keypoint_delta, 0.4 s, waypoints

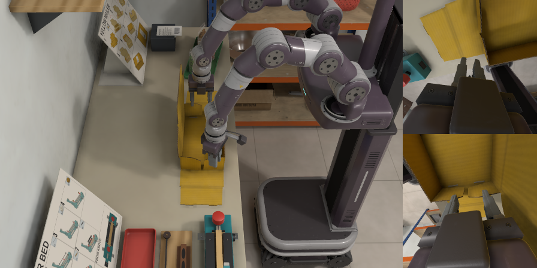R -2 1262 1350, -1 100 0, -100 -1 -2, 56. L 46 1235 1029, 1 100 1, 45 -1 89, 18. Base. Camera 1344, 0 73 68, 100 0 0

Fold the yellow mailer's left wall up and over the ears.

R498508500509498501500501501 L471534423488500492513499507 B500500500
